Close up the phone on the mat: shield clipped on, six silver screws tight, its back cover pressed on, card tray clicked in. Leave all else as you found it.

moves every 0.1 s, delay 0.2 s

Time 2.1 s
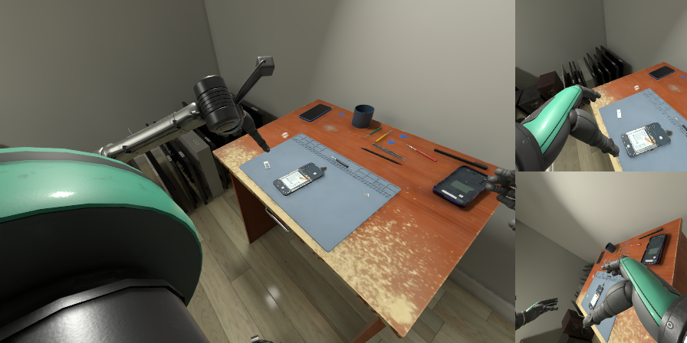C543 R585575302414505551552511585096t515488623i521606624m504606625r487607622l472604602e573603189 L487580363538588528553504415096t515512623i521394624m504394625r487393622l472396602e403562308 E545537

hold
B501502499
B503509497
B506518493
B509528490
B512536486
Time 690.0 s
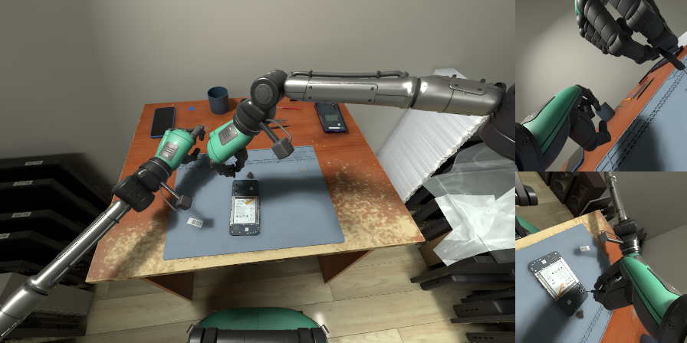C552 R487597326508598517403512479001t514535624i521551624m504551623r491533567l481534562e581528294 L463605354525564573463576447011t517471606i518435608m507456574r490460566l479461560e402586233 E500544

R502496503500542501500
R502497503500543501500
R503497504500543500500
R503497504499543500500
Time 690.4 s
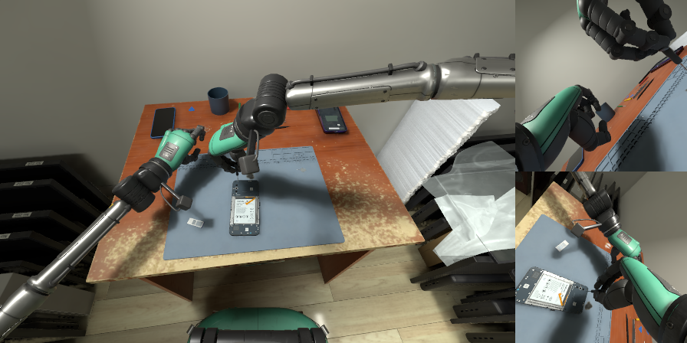C552 R489596327517598509410511542001t514535624i521551624m504551623r491533567l481534562e581520294 L463605355525564573463576447011t517471606i518435608m507456574r490460566l479461560e403586233 E500544

R504497505500543500500e487496504
R505498504500543500500e482497505
R506497505500543500500e480498505 L500498500
R506497504500543500500e479500505 L500488500
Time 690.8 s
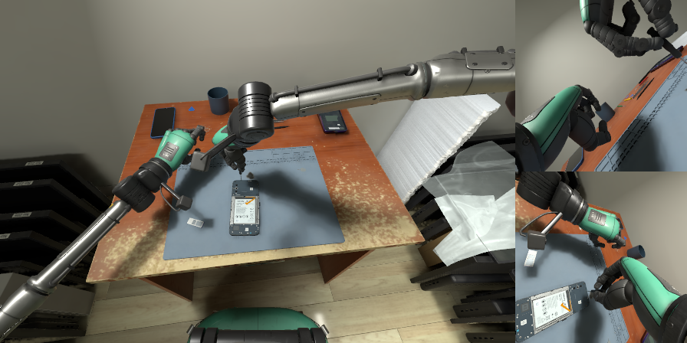C552 R491595329519598498449512585001t514535624i521551624m504551623r491533567l481534562e576519295 L463605355525564573463576447011t517471606i518435608m507456574r490460566l479461560e403586233 E500544

R507497504500542500500e478501505 L501477499
R508498503499542500500e479502504 L506470496496500497500
R509497502499540500500 L512471493492500494500
R510498501500525504500 L520481488487500489500
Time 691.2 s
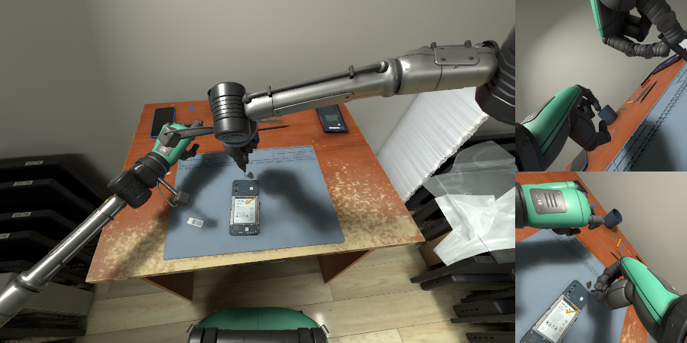C552 R493594330515598489497511599001t514535624i521551624m504551623r491533567l481534562e568519297 L463598354526565572464575445011t517471606i518435608m507456574r490460566l479461560e398582235 E500544

R513501499501509510500 L527496483482500486500
R519501498501498517500 L532503480479500484500
R524501497502495523500 L533504480478500485500
R526501497503494526500 L532505480478499484500
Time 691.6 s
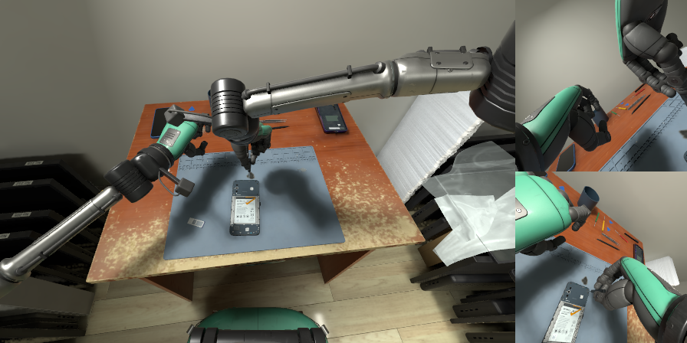C552 R499594330496599488515513598001t514535624i521551624m504551623r491533567l481534562e576521296 L475595346540575553479564426011t517471606i518435608m507456574r490460566l479461560e394577239 E500544

R526502496503495526500e565514467 L532504481479499484500
R525502497503495526500e559514462 L531505481479500484500
R525503496502494526500 L531505481479500484500
R525504497502494526500 L531506481478500484500
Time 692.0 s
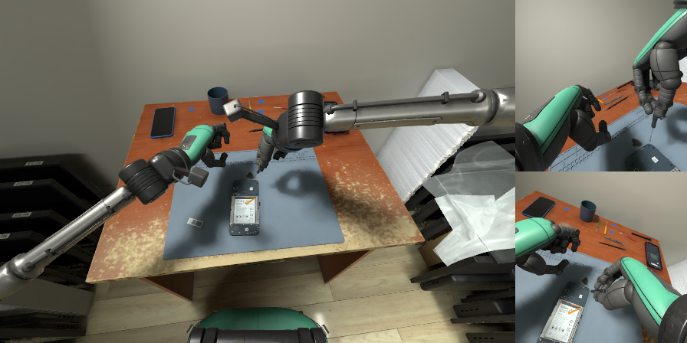C552 R506594328466593490505512599001t514535624i521551624m504551623r491533567l481534562e601527283 L487596339554577534490546412011t517471606i518435608m507456574r490460566l479461560e397579242 E500544

R525503497503495525500 L532505481479500484500e512509506
R521503497503496521500 L531506481479500484500e513509505
R515502497502497515500 L530507481479500484500e514511502
R507501499501498509500 L525506484483500487500e514510500
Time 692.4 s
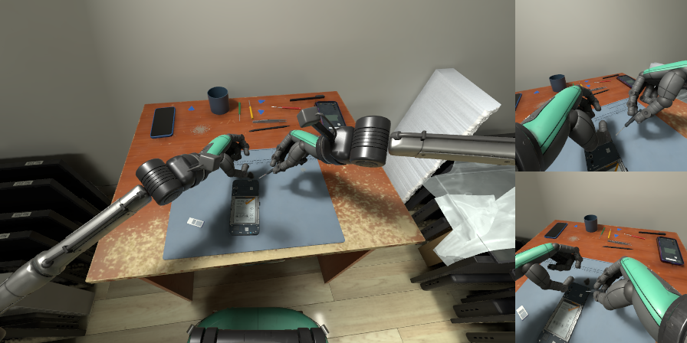C552 R515595327436576489493508599001t514535624i521551624m504551623r491533567l481534562e617532266 L502599329572568509498515401011t517471606i518435608m507456574r490460566l479461560e402582245 E500544

L518504488487500491500e510507500
L509502494493500495500e505503500
Le502501500
L500500500
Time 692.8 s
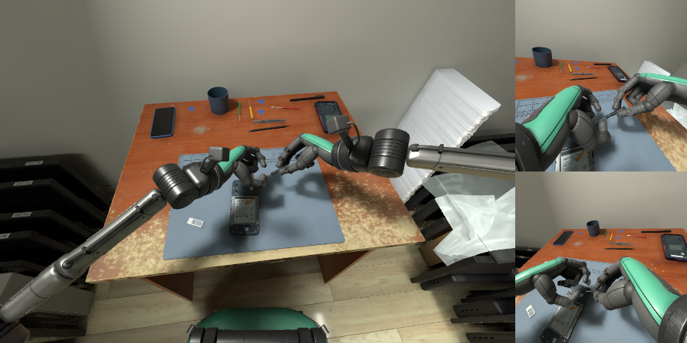C552 R516595327432572489491507599001t514535624i521551624m504551623r491533567l481534562e619533263 L508600324580560499499500400011t517471606i518435608m507456574r490460566l479461560e406586245 E500544

hold
hold
L502501500
L505503500
L508505500
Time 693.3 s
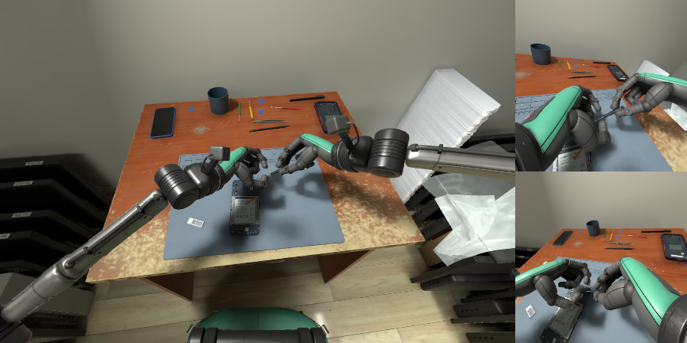C552 R516595327432572489491507599001t514535624i521551624m504551623r491533567l481534562e619533263 L509600325580560499499500400011t517471606i518435608m507456574r490460566l479461560e407586245 E500544

L509506501
L508506501
L507505500
L505504500
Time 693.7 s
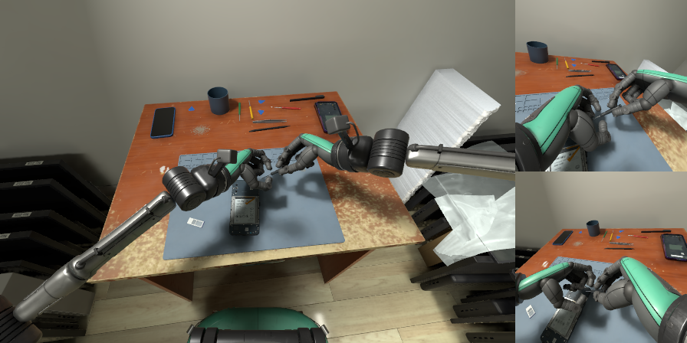C552 R516595327432572489491507599001t514535624i521551624m504551623r491533567l481534562e619533263 L512603325580560499499500400011t517471606i518435608m507456574r490460566l479461560e410588245 E500544

L503503500
hold
hold
hold
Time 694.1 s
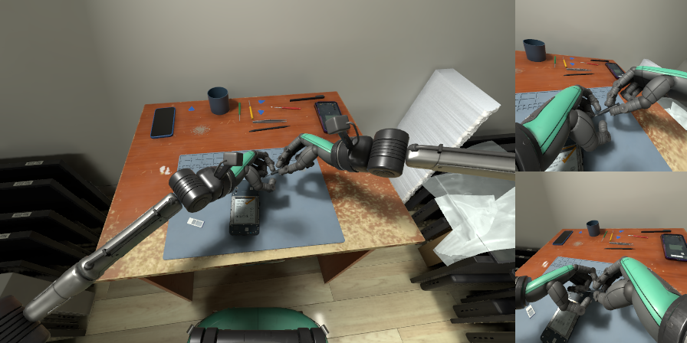C552 R516595327432572489491507599001t514535624i521551624m504551623r491533567l481534562e619533263 L513604325580560499499500400011t517471606i518435608m507456574r490460566l479461560e411589245 E500544

Lt500495500i500505500
hold
Li500505500
Lt500498500i501505500
Li501505500
Lt500498500i500503500
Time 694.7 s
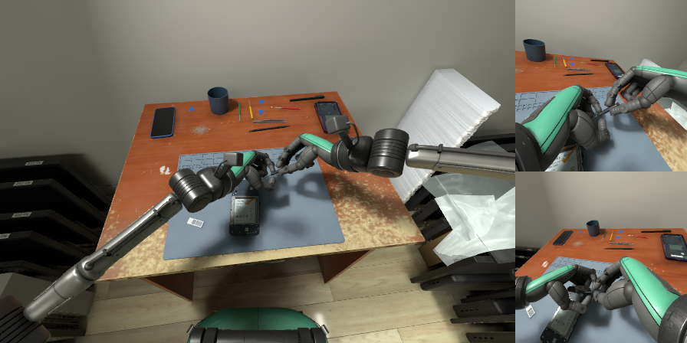C552 R516595327432572489491507599001t514535624i521551624m504551623r491533567l481534562e619533263 L513604325580560499499500400003t517466606i518441608m507456574r490460566l479461560e411589245 E500544

Lt500497500i500499500
Lt500497500
Lt500497500
Lt500497500
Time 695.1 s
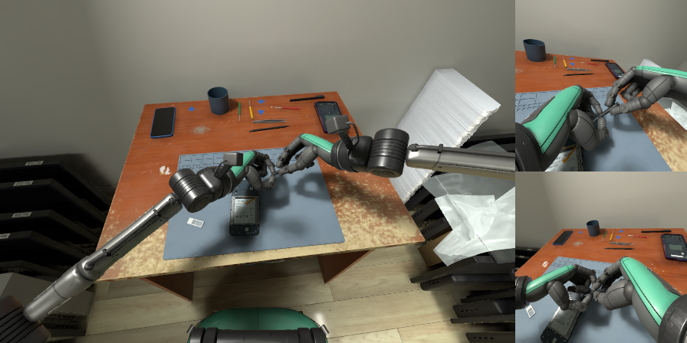C552 R516595327432572489491507599001t514535624i521551624m504552623r491533567l481534562e619533263 L513604325580560499499500400000t517464607i518442608m507456574r490460566l479461560e411589245 E500544

Lt500497500
Lt500496500
Lt500500499i500503498
Lt501498497i501506497m500500497r500500497l500500498
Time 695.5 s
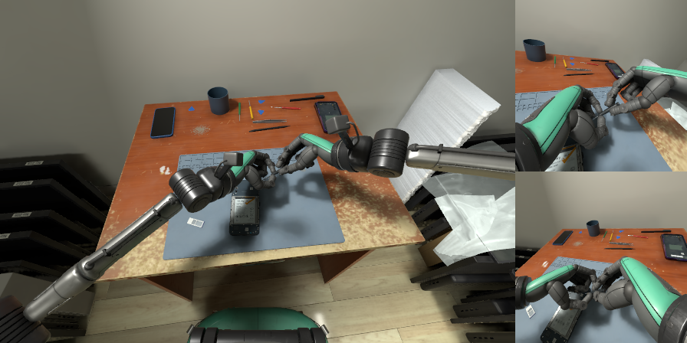C552 R516595327432572489491507599001t514535624i521551624m504552623r491533567l481534562e619533263 L513604325580560499499500400000t517461607i519441609m507456574r490460566l479461560e411588245 E500544

hold
Lt501497498m500500497r500500497l501500497
Lm500500497r500500497l501500497
Lm500500497
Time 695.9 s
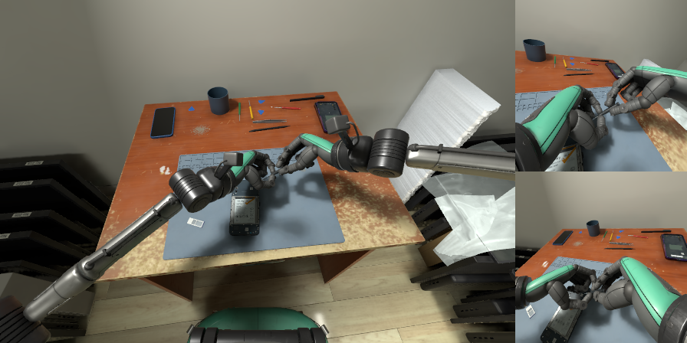C552 R516595327432572489491507599001t514535624i521551624m504552623r491533567l481534562e619533263 L513604325580560499499500400000t518462605i519443607m507456571r490460563l479461558e411589245 E500544

Lm500500497r500500497l500500498
Rt501494500i500504501m500505502 Lm500500497r500500497l500500498
Rt505492501
Rt506490501i500504501m500505502 Lm500500497r499499498l500499498
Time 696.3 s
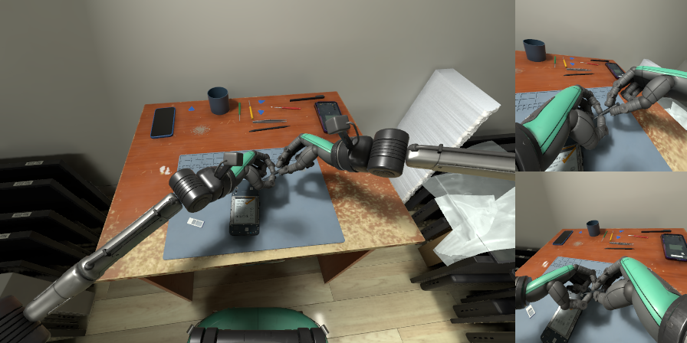C552 R516595327432572489491507599002t514535624i521551624m504552623r491533567l481534562e619533263 L513604325580560499499500400000t518462606i519443607m507456568r491460560l479461555e411589245 E500544

Rt502490501i500503501m500503501
Rt498491500m500501500
Rt496492500 Lt500496498m500499498r500499498l500499498
Rt497492500
